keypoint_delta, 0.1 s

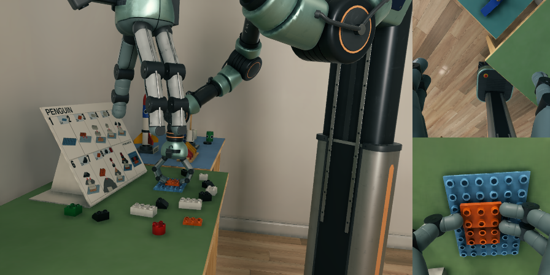R -94 334 1124, 0 100 0, -99 0 11, 40, tips 0 -29 130, 12 28 131, -12 28 131. L -74 35 390, 0 100 0, -53 0 85, 126, tips 0 75 145, 12 -74 147, -12 -74 147. Base. Camera 349, 1 15 99, 100 -6 0

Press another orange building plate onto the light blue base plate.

R500501501486500502515500499t500505498i500496499m500496499 L500500500 B500500500
